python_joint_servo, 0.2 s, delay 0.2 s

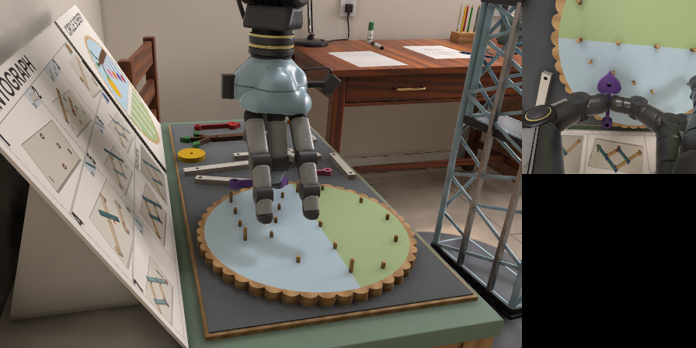R joints -17 72 9 92 -28 16 -41, 677 279 828, 4 4 -100, 5 100 4, 0, tips 0 -12 158, 30 109 168, 0 9 160, -30 110 168. Torso joints 775. Camera 882 869 1123, -29 -86 -42, -95 31 2
arm.servo_j([-0.292, 1.256, 0.160, 1.598, -0.483, 0.272, -0.718])
arm.gripper.move(0.000)
arm.move_thumb(0.000, -0.012, 0.158)
arm.move_index(0.030, 0.109, 0.168)
arm.move_middle(0.000, 0.009, 0.160)
arm.move_ring(-0.030, 0.110, 0.168)
torso.move(0.775)

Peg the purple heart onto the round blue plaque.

arm.servo_j([-0.276, 1.295, 0.192, 1.535, -0.468, 0.332, -0.728])
arm.move_thumb(0.000, -0.011, 0.157)
arm.move_index(0.030, 0.110, 0.168)
arm.move_middle(0.000, 0.007, 0.158)
